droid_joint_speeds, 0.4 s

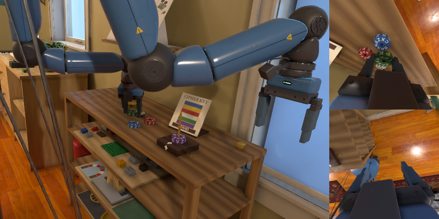R joints 32 16 99 0 -115 -32, 451 -451 207, 0 0 -100, 0 -100 0, 94. L joints -19 -5 97 -17 -82 -119, 442 160 64, 26 22 -94, -65 76 0, 50. Torso joints 802. Base. Camera -98 -678 399, 62 72 -31, 77 -63 8

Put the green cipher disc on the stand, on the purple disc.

[0.00, 0.00, 0.00, 0.00, 0.00, 0.00, 0.00, -0.51, 0.31, -0.04, -0.09, -0.47, 0.54, 0.57, 0.000, 0.000, 0.000, 0.000]
